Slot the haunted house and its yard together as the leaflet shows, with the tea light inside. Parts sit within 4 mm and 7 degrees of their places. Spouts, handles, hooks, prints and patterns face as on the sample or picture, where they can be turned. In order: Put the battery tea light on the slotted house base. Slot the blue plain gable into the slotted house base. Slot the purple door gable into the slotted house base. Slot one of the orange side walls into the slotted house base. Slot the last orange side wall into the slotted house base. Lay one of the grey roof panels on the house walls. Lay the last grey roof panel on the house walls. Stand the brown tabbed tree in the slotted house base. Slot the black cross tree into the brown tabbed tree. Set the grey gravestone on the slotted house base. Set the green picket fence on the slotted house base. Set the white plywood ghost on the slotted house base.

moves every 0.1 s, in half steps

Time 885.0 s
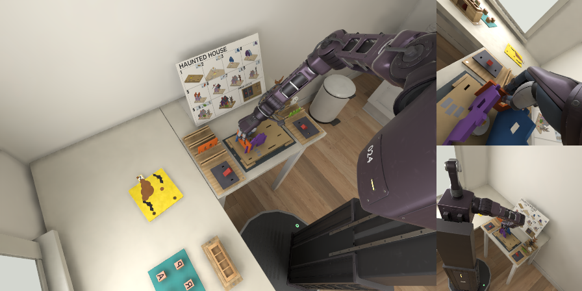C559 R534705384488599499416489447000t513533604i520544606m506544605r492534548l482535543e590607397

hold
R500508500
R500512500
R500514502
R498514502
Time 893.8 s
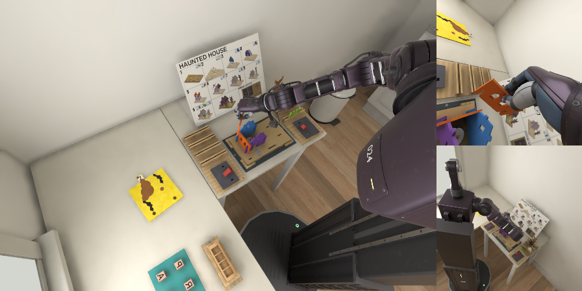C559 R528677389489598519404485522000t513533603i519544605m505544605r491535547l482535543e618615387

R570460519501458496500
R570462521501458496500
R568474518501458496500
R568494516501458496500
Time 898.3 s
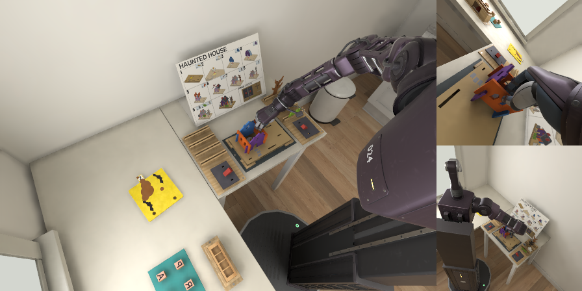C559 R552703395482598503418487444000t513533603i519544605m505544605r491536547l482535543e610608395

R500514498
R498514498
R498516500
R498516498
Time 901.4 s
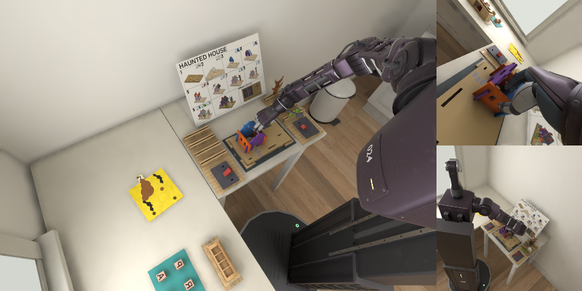C559 R552704395483598503418487444028t513519605i520560605m505559605r492533555l482533549e610608395

R509444497
R509448497
R507462495
R503476496
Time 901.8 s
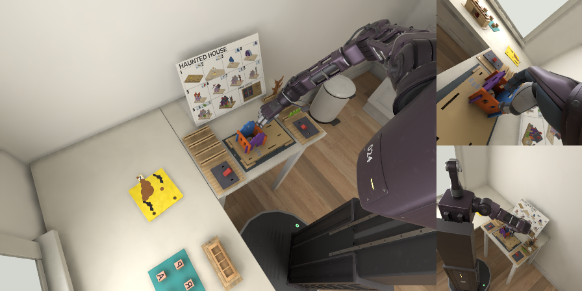C559 R554694395483598503418488444028t513519605i520560605m505559605r492533555l482533550e614598399

hold
R498496500
hold
hold
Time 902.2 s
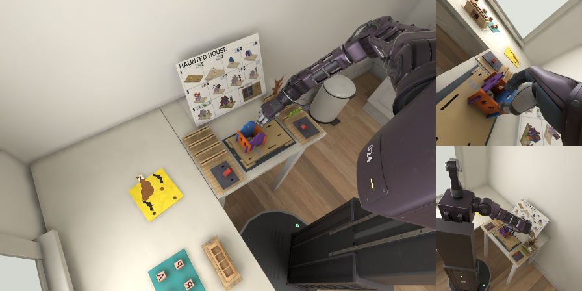C559 R554693395483598503418487444028t513519605i520560605m505559605r492533555l482533550e614597400

hold
Rt500498500i500503501m500498499
Rt500490501i499512502m499488492
Rt500480501i497522501m499478476
Rt500475499i495524498m500481466
Rt500479497i495517496m501490469
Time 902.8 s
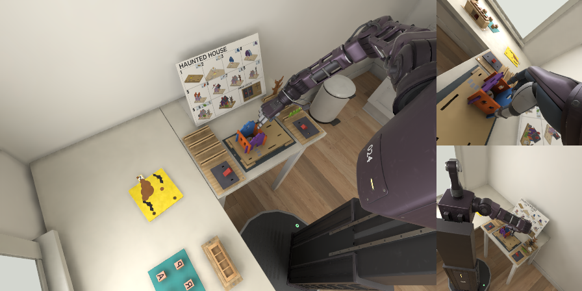C559 R554693395483598503418487444046t513501606i517581607m504538582r492533555l482533550e614597400

Ri496508497m501500483
Rm500500492
hold
Rt500503501i499497501
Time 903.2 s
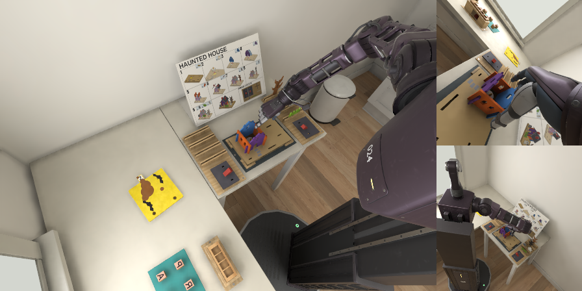C559 R554693395483598503418487444061t513489603i513589604m505537563r492533555l482533550e614597400

R499498496498502500500t500517502i500482502
R497496493496506501500
R492494489492514501500t500513500i500487500
R487492482488524502500t500509499i500491499
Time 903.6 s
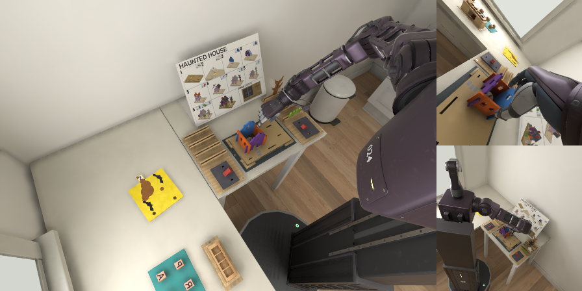C559 R554692394482598501416486448036t513505605i513571606m505536563r492533555l482533550e615597399

R478488472485530504500t500504500i500496500
R475484468483534504500t500506500i500496500
R470480461481536503500t500507500i500494500m500500499
R470478461479536503500t500500499i500499500
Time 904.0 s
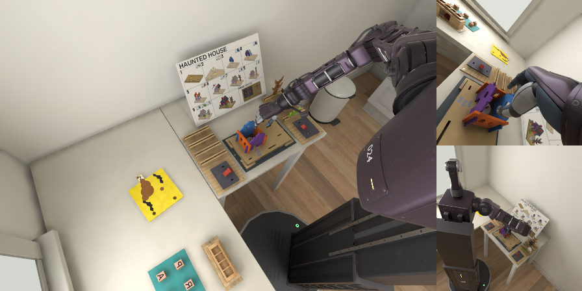C559 R549689388480598494407479469026t513512605i513565605m505536563r492533555l482533550e619599397

R470478459479536505500t500507499i500491499
R468478459479534505500t500499500i500502500
R468484459479534505500t500500501m500500501
R466490456479534505500
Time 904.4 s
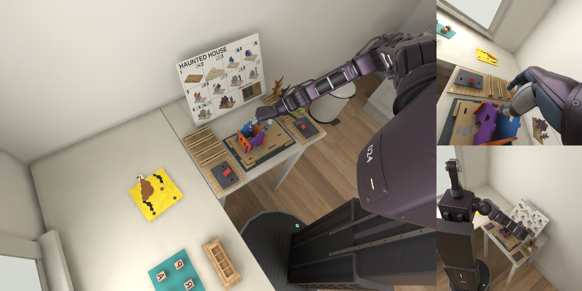C559 R543686380475596486404474495023t513514604i513564605m505536562r492533555l482533550e624605392

R466500456477536507500t500499500
R468506457477534507500
R468516459477534507500
R470522459477534505500
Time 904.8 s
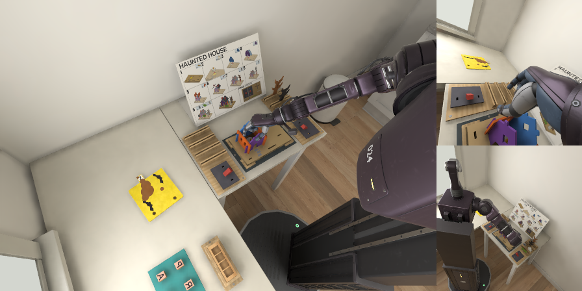C559 R537686372467592478407471521025t512513604i513565605m505536563r492533555l482533550e628616380

R470528459475534504500
R471532463475534506500
R473538466473534506500
R475538468473532504500
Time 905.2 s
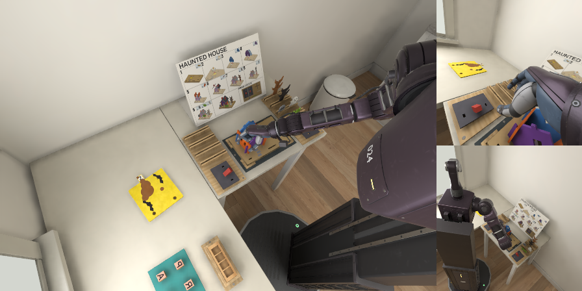C559 R532691366459587472414474544025t512513604i513565605m505536563r492533555l482533550e627628364

R477540468473532504500
R476542470473534504500
R478546472473534504500
R478546474473532504500
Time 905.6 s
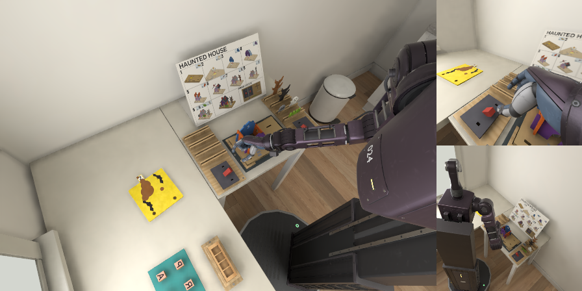C559 R526700359448579466429483568025t512513604i513565605m505536563r492533555l482533550e622636349

R481548479473530502500
R482546483475528502500
R486542486480522501500
R487536490488514500500
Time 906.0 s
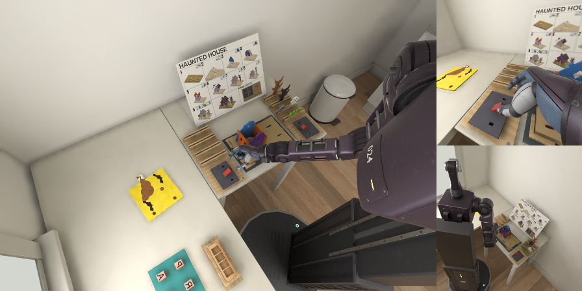C559 R523708356441572464442493581025t512513604i513565605m505536563r492533555l482533550e614640339

R491524493494508499500
R495516495
R496508497
hold
